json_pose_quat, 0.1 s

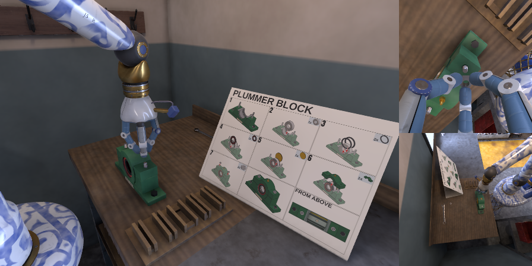R 401 -62 993, 0 0 -100, -99 17 0, 13, tips 0 -14 146, 13 7 146, -13 7 146. Base. Camera 51 -475 1292, 75 50 -43, 56 -83 1
{"arm": {"position": [0.401, -0.062, 0.993], "rotation": [0.001, -0.646, 0.763, 0.001], "gripper": 0.013, "thumb": [0.000, -0.014, 0.146], "index": [0.013, 0.007, 0.146], "middle": [-0.013, 0.007, 0.146]}, "base": [0.000, 0.000, 0.000]}

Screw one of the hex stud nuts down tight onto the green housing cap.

{"arm": {"position": [0.401, -0.063, 0.990], "rotation": [0.002, -0.645, 0.764, 0.002], "gripper": 0.000, "thumb": [0.000, -0.009, 0.144], "index": [0.007, 0.004, 0.143], "middle": [-0.007, 0.004, 0.143]}}
